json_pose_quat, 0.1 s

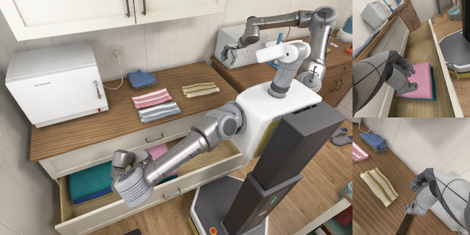R 583 -179 698, 0 0 -100, 98 21 0, 49, tips 13 18 134, 25 83 135, 7 83 135, -11 84 131. L 289 499 328, 3 -7 -100, -39 92 -8, 26, tips 15 -29 134, 25 -72 136, 6 -72 135, -11 -73 132. Base. Camera -358 633 1375, 63 -31 -71, -42 -91 3
{"right": {"position": [0.583, -0.179, 0.698], "rotation": [0.001, 0.629, 0.777, 0.001], "gripper": 0.049, "thumb": [0.013, 0.018, 0.134], "index": [0.025, 0.083, 0.135], "middle": [0.007, 0.083, 0.135], "ring": [-0.011, 0.084, 0.131]}, "left": {"position": [0.289, 0.499, 0.328], "rotation": [0.007, -0.198, 0.979, -0.037], "gripper": 0.026, "thumb": [0.015, -0.029, 0.134], "index": [0.025, -0.072, 0.136], "middle": [0.006, -0.072, 0.135], "ring": [-0.011, -0.073, 0.132]}, "base": [0.000, 0.000, 0.000]}

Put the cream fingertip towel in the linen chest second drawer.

{"right": {"rotation": [0.001, 0.629, 0.777, 0.002], "gripper": 0.048, "index": [0.024, 0.083, 0.136]}, "left": {"position": [0.309, 0.487, 0.346], "rotation": [0.006, -0.190, 0.981, -0.042], "index": [0.024, -0.072, 0.135]}}
